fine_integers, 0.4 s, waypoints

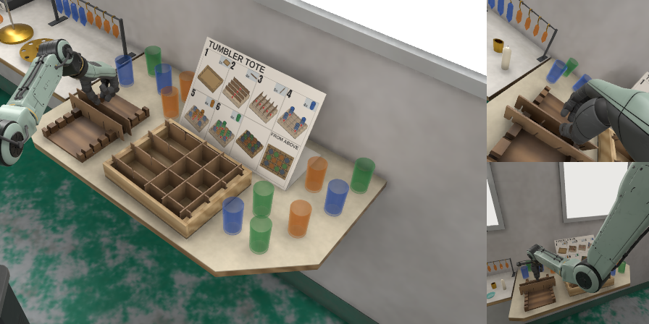R 685 -199 98, -1 0 -100, 71 -70 0, 12, tips 19 40 148, 31 72 150, 8 72 150, -13 48 80. Base. Camera -646 -470 1160, 69 -9 -72, -10 -99 3
68505,-19884,9786,-28973,-12106,78,1229,1912,4048,14821,3066,7188,14956,775,7186,14955,-1338,4830,7952,0,0,0

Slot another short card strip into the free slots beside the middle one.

68687,-19910,7130,-28945,-12196,-57,1231,1919,4005,14810,3068,7161,15010,773,7192,14953,-1339,4846,7930,-1,1,-2
